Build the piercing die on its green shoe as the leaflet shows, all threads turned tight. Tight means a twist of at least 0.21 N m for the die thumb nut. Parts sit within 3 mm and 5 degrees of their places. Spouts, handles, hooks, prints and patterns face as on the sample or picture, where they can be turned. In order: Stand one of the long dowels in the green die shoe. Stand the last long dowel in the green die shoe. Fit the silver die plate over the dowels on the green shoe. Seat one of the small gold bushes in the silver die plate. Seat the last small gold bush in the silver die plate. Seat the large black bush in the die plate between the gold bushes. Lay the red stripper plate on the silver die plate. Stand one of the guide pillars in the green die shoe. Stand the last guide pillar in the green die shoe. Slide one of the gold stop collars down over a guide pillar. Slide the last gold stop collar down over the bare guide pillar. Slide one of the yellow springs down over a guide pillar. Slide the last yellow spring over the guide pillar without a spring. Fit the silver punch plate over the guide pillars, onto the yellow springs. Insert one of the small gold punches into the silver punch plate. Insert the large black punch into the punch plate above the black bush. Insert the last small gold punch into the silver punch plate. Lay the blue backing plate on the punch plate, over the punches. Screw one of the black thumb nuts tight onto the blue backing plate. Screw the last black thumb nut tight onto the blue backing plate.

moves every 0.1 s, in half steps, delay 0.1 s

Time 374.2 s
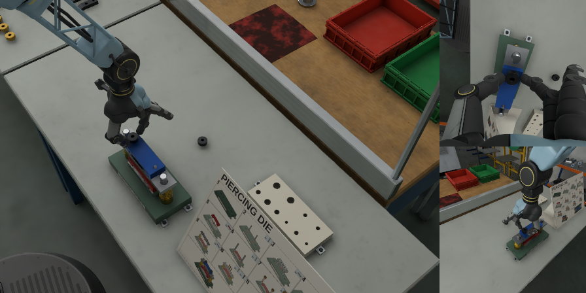C554 R441772462500600500559500581032t500471676i530611668m500526678r470612667e394607419

R498500500500388500500
R500500500500388500500i500505496
R500500500500388500500i500512490m500501500r500504497
R500500500500388500500
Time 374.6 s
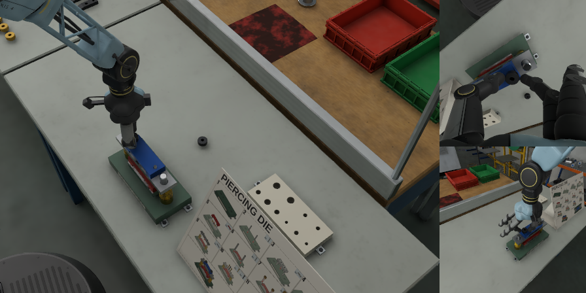C554 R440772462500600500485500599032t500471676i530612668m500526678r470619662e399608411

R498500498500390500500
R498500500500390500500i500505496r500501499
R498502500500388502500i500505496
R500502498500390502500i500505496r500502498
